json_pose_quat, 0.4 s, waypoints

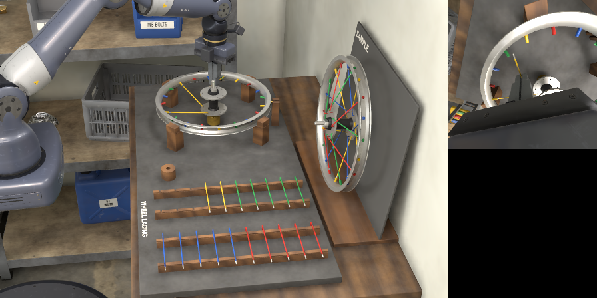R 606 269 108, -3 -3 -100, 68 -73 0, 1. Base. Camera 334 -1432 1036, 14 82 -56, 98 -17 0
{"arm": {"position": [0.606, 0.269, 0.108], "rotation": [0.007, 0.930, 0.366, -0.016], "gripper": 0.001}, "base": [0.000, 0.000, 0.000]}

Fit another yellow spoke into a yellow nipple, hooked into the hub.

{"arm": {"position": [0.605, 0.270, 0.101], "rotation": [0.007, 0.931, 0.366, -0.017], "gripper": 0.000}}
